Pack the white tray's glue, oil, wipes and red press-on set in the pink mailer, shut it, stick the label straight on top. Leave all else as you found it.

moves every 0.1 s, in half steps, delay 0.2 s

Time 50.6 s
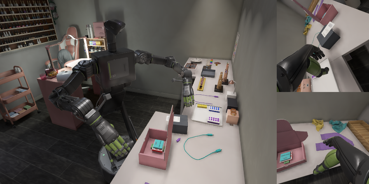C527 R476632389536588532555508417096t515488623i521606624m504606625r487607622l472604602e392606447 L590667519523597490532502595042t515481624i521425625m504425625r488424622l473422609e568617617

L583508560
L581512560
L579518559
L573526554
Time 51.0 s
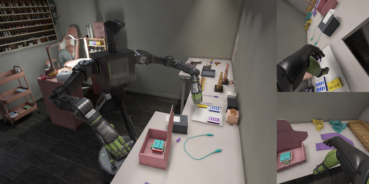C527 R476632390536588532555508417096t515488623i521606624m504606625r487607622l472604602e393606447 L609670532524597491532501595042t515481624i521425625m504425625r488424622l473422609e566616620

L553540540
L531548525
L513532511
hold
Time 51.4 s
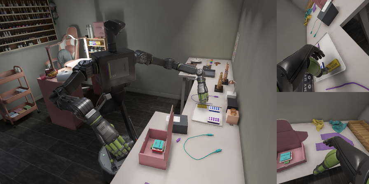C527 R476632390536588532555508417096t515488623i521606624m504606625r487607622l472604602e393606447 L624678542523597491532501595042t515481624i521425625m504425625r488424622l473422609e566621616

hold
L496496501500500498500
hold
hold
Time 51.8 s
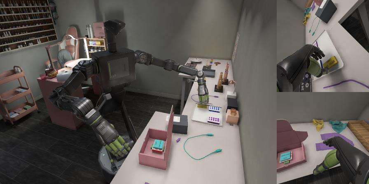C527 R476632390536588532555508417096t515488623i521606624m504606625r487607622l472604602e392606447 L625680543524597491532501595042t515481624i521425625m504425625r488424622l473422609e566624614

hold
hold
L496496499
hold
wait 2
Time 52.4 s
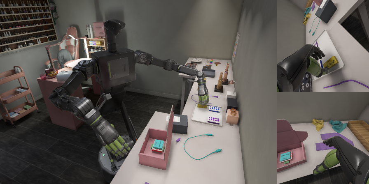C527 R476632390536588532555508417096t515488623i521606624m504606625r487607622l472604602e392606447 L625680543524597491532501595042t515481624i521425625m504425625r488424622l473422609e566624614

L496522499
L497546497
L497538497
L498518500
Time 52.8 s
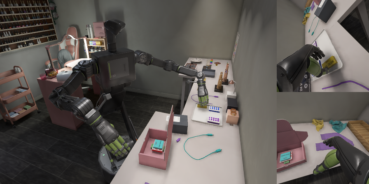C527 R476632390536588532555508417096t515488623i521606624m504606625r487607622l472604602e393606447 L625684542524597491532501595042t515481624i521425625m504425625r488424622l473422609e565625614

hold
L496498501
Lt500496500i500504500m500504500r500505500l500505500
hold
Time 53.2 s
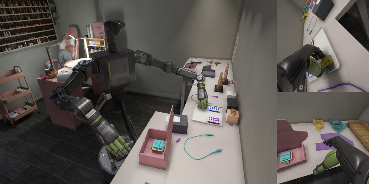C527 R476632390536588532555508417096t515488623i521606624m504606625r487607622l472604602e393606447 L625689542524597491532501595042t515481624i521425625m504425625r488424622l473422609e565628611

Lm500504500r500505500l500505500
Lt500497500i500504500m500504500r500505500l500505500
Lt500497500m500504500r500505500l500505500
Li500504500m500504500r500505500l500505500
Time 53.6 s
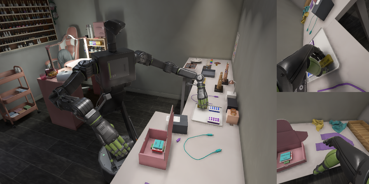C527 R476632390536588532555508417096t515488623i521606624m504606625r487607622l472604602e392606447 L625689542524597491532501595034t515478624i521429625m504429625r488429622l473427609e565628612

Lt500497500i500504500m500504500r500505500l500505500
Lt500501500i500501500m500505500r500505500l500505500
Lt500497500m501500500r500501500l500501500
Lt500492498i500502499m500500499
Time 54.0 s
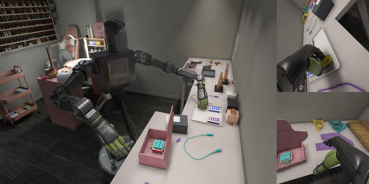C527 R476632390536588532555508417096t515488623i521606624m504606625r487607622l472604602e392606447 L625688542524597491532501595029t515476624i521432625m504433625r488436622l472434609e565628612

Lt501487497i500504499m500500499
L498490499m500502499
L497480497i500506499m500505499r500501500l500501500
L497460495i500507499
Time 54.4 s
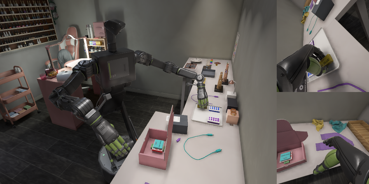C527 R476632390536588532555508417096t515488623i521606624m504606625r487607622l472604602e392606447 L625688542524597491532501595028t515474624i521432625m504431625r488436622l472434609e565628612

L495448495t500491499e511470512
L496462499
hold
hold
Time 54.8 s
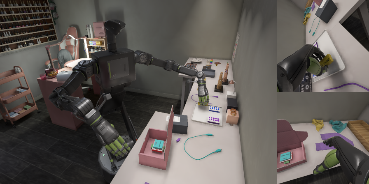C527 R476633390536588532555508417096t515488623i521606624m504606625r487607622l472604602e392606447 L625680541525596491532501595027t515474624i521432625m504432625r488437622l472435609e566624613

hold
L483470490
L466444478
L443444463
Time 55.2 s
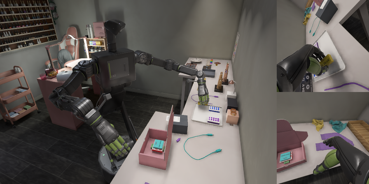C527 R476632390536588532555508417096t515488623i521606624m504606625r487607622l472604602e393606447 L624679541524597491532501595027t515475625i521432625m504432625r488437622l472435609e566623614

L421462449
L413476441
L413482439
L413486439
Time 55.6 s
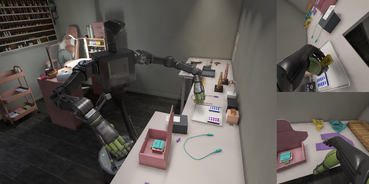C527 R476632390536588532555508417096t515488623i521606624m504606625r487607622l472604602e392606447 L610669531525597491532501595027t515475625i521432625m504432625r488437622l472435609e566617618

L411486440500500502500
L411486440
L410488438499502502500
L410490438499502504500
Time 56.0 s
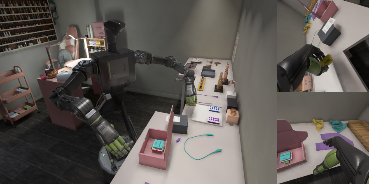C527 R476632389536588532555508417096t515488623i521606624m504606625r487607622l472604602e393606447 L591667518524597492532500595027t515475625i521432625m504432625r488437622l472435609e568616616

L412490437501502506500
L412490437503502503500
L412490437503502503500
L413490439
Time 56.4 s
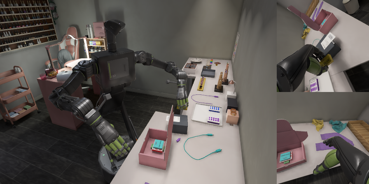C527 R476632389536588532555508417096t515488623i521606624m504606625r487607622l472604602e393606447 L571665504521597492533500594027t515475625i521432625m504432625r488437622l472435609e568627606

L413492439502500501500
L414494437502500500500
L415494433500500498500
L420494427497498497500
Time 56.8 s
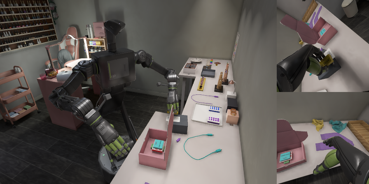C527 R476632389536588532555508417096t515488623i521606624m504606625r487607622l472604602e392606447 L552664490520598494534499594027t515475625i521432625m504432625r488437622l472435609e566638588

L429494423497496495500
L444494415495498495500
L456496406495500497500
L463498402496498499500
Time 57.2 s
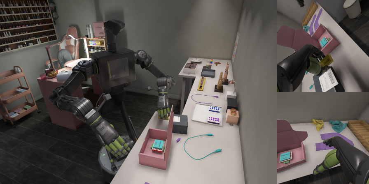C527 R476633389536588532555508417096t515488623i521606624m504606625r487607622l472604602e392606447 L535663473523597493532499595027t515475625i521432625m504432625r488437622l472435609e559645566

L469498401496498499500
L473502402
L476510405
L482532420
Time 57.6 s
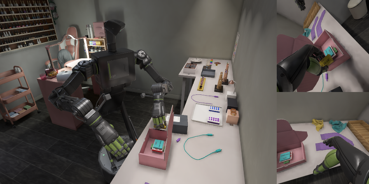C527 R476633389536588532555508417096t515488623i521606624m504606625r487607622l472604602e392606447 L527663451524597492531500595027t515475625i521432625m504432625r488437622l472435609e550645545

L490554443t501490497m500503499
L497558472
L501550496
L503534505
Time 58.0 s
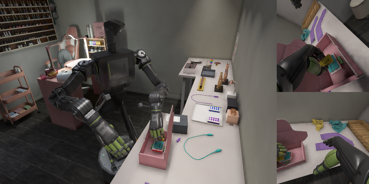C527 R476633389536588532555508417096t515488623i521606624m504606625r487607622l472604602e392606447 L523672434524597492531500595027t515474624i521432625m504432625r488437622l472435609e540642532

L503518505t501492499i500504499m500503499
L503508503t500497500i500501500m500501500
Lt500501500i500499500m500499500r500499500l500499500
Lt500503500i500497500m500496500r500496500l500496500
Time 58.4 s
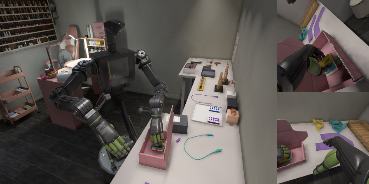C527 R476632389536588532555508417096t515488623i521606624m504606625r487607622l472604602e392606447 L523678434524597491531501595028t516475624i521432625m504432625r488437622l472435609e539644533

Lt500505500i500495500m500495500r500494500l500494500
Lt500505500i500494500m500494500r500490500l500489500
Lt500503500i500496500m500497500r500492500
Li500499500
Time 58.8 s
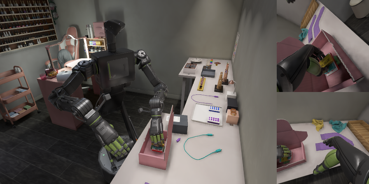C527 R476633389536588532555508417096t515488623i521606624m504606625r487607622l472604602e392606447 L523679434524597491531501595036t515478624i521428626m504428626r488432622l472431609e539645533

hold
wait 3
L503498503
hold
L503498503
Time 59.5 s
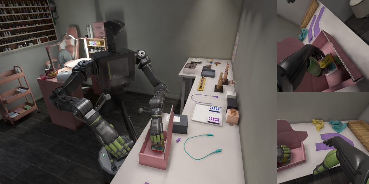C527 R476633389536588532555508417096t515488623i521606624m504606625r487607622l472604602e392606447 L523679434524597491531501595040t515481624i521426626m504426626r488426622l472423609e539645533

hold
hold
L501476504
L500454506
L495440520501496504500
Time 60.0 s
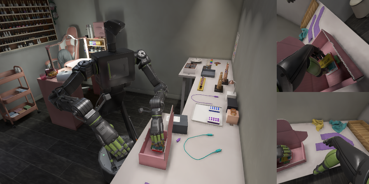C527 R476633389536588532555508417096t515488623i521606624m504606625r487607622l472604602e392606447 L524679435524597491531501595040t515481624i521426626m504426626r488426622l472423609e539645534

L487440538500490508500
L483446556500484515500
L480456569500480518500
L480464575501480520500
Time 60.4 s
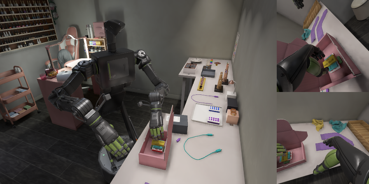C527 R476633389536588532555508417096t515488623i521606624m504606625r487607622l472604602e392606447 L522667438522597492527502596040t515481624i521426626m504426626r488426622l472423609e541643534

L480472577502482518500
L482480570502484516500
L485488557501488512500
L492494533502494508500
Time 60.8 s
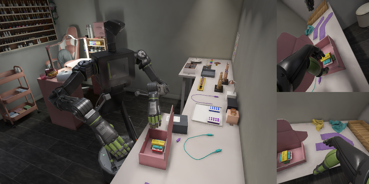C527 R476633389536588532555508417096t515488623i521606624m504606625r487607622l472604602e392606447 L517659454509599494513505599040t515481624i521426626m504426626r488426622l472423609e543648542

hold
L500500502
L500500502500500500500
hold
